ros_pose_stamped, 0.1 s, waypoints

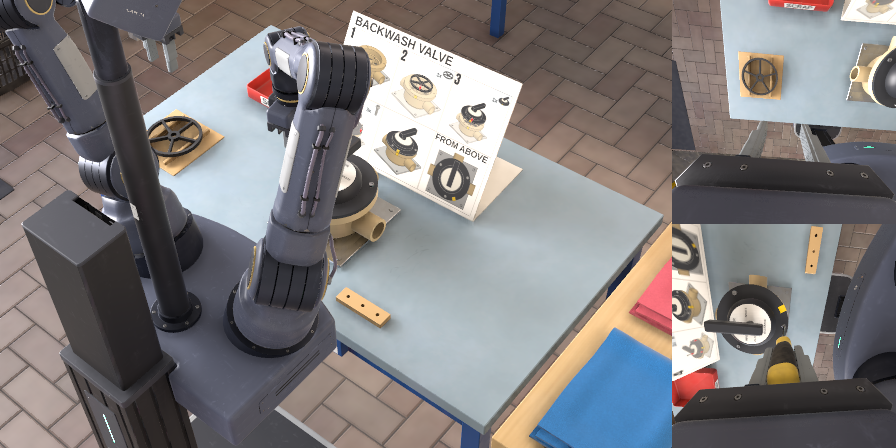R 335 29 260, -1 0 -100, -98 -17 1, 29. L 326 376 308, 0 0 -100, -1 -100 0, 46. Base. Camera -645 -980 1540, 50 47 -73, 65 -76 -5
right_pose: {position: {x: 0.3352, y: 0.0288, z: 0.2600}, orientation: {x: 0.766, y: -0.643, z: -0.004, w: 0.002}}
right_gripper: {position: 0.0289}
left_pose: {position: {x: 0.3260, y: 0.3759, z: 0.3079}, orientation: {x: 1.000, y: -0.003, z: 0.000, w: 0.000}}
left_gripper: {position: 0.0464}
base: {forward: 0.0000, left: 0.0000, turn_left: 0.000}

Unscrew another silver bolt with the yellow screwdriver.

right_pose: {position: {x: 0.3364, y: 0.0275, z: 0.2560}, orientation: {x: 0.767, y: -0.642, z: -0.004, w: 0.002}}
right_gripper: {position: 0.0000}
left_pose: {position: {x: 0.3260, y: 0.3756, z: 0.3081}, orientation: {x: 1.000, y: -0.001, z: -0.002, w: 0.001}}
base: {forward: -0.0002, left: 0.0004, turn_left: 0.001}
